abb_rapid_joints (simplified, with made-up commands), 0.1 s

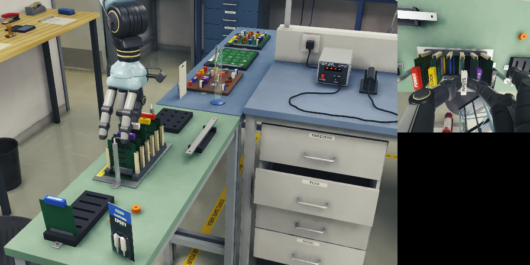R joints -11 40 -52 122 45 40 60, 511 -290 887, -4 -5 -100, -65 -75 6, 4, tips 0 -15 175, 30 95 176, 0 13 177, -30 98 175. Torso joints 485. Camera 258 -1472 1470, 32 83 -46, 93 -36 0
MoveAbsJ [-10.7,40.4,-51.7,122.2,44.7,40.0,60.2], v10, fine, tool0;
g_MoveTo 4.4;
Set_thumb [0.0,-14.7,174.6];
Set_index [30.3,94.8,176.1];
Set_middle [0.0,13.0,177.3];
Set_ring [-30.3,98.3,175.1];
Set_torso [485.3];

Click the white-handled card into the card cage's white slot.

MoveAbsJ [-9.8,41.0,-50.5,122.3,45.9,38.9,59.3], v80, fine, tool0;
g_MoveTo 0.0;
Set_thumb [0.0,-4.7,170.6];
Set_index [30.3,94.5,176.2];
Set_middle [0.0,-4.0,169.8];
Set_ring [-30.3,98.9,175.0];
